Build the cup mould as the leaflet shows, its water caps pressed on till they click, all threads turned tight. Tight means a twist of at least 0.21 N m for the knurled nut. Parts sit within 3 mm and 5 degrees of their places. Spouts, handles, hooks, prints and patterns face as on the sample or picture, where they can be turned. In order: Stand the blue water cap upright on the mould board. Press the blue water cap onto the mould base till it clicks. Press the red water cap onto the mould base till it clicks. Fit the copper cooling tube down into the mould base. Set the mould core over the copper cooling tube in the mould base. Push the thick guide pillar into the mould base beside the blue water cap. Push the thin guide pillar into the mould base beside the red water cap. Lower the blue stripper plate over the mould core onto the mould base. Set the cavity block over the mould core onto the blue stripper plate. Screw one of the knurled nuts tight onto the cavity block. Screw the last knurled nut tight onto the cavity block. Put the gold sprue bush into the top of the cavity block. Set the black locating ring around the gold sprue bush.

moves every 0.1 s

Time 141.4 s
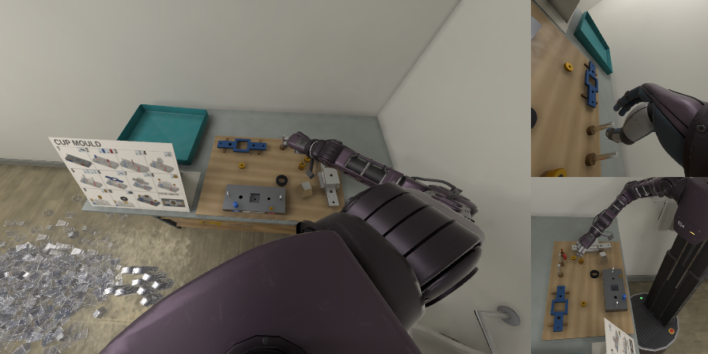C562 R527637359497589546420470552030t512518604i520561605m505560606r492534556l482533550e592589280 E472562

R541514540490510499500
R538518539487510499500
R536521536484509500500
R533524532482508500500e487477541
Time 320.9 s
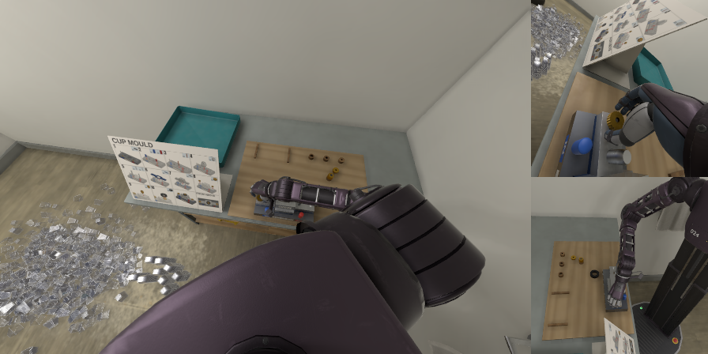C562 R494668318500600500418500557037t513514604i518564605m503564605r490564602l477567591e574605286 E472562

Rt500505500i500495500m500495500r500495500l499494500
hold
Ri500495500m500495500r500495500l500494500
Rt500504500i500495500m500495500r500495500l500494500
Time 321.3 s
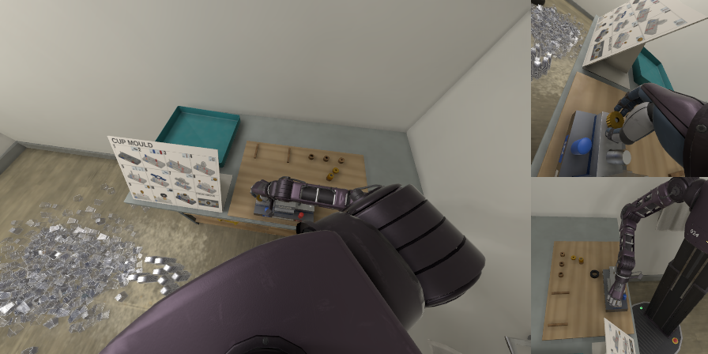C562 R493668318500600500418500557030t513517604i518560605m503560605r490560602l477562591e574605285 E472562

Rt500499500i500495500m500495500r500495500l500494500
Ri500495500m500495500r500495500
Ri500499500m500495500r500495500l500495500
Rt500501500i500498500m501500500r500495500l500496500
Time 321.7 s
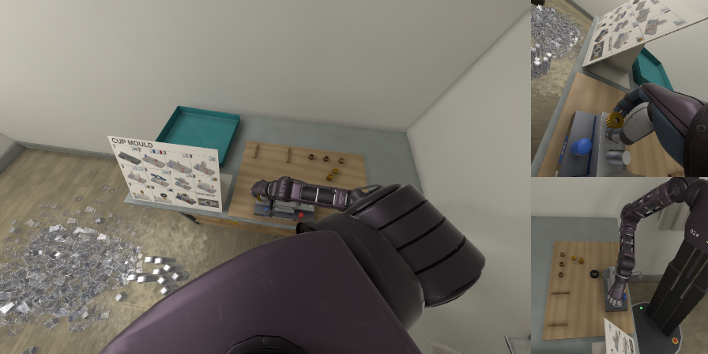C562 R493668318500600500418500557026t513517604i518556606m503555605r490554602l477555591e574605285 E472562

Rt501513498i500493498m501498499
Rt502523494i500488496m501495498
hold
Rt501521494i499487496m500492497r500498500l500498500
